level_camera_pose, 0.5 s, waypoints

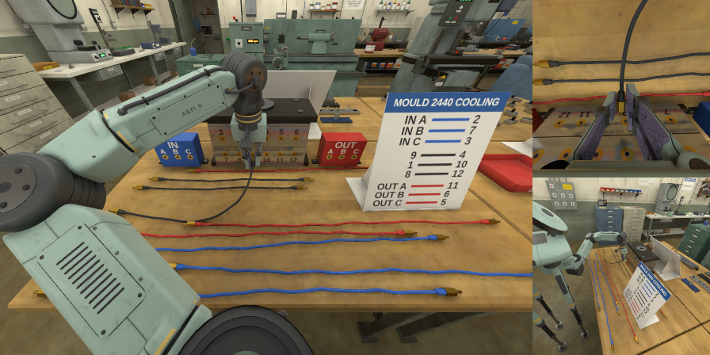R -41 320 443, 1 98 17, -100 0 5, 15. Base. Head -14 41. Camera 405, 0 66 75, 100 0 0
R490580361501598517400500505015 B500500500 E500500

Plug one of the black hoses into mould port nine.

R488584367500598517400500500000 E500499
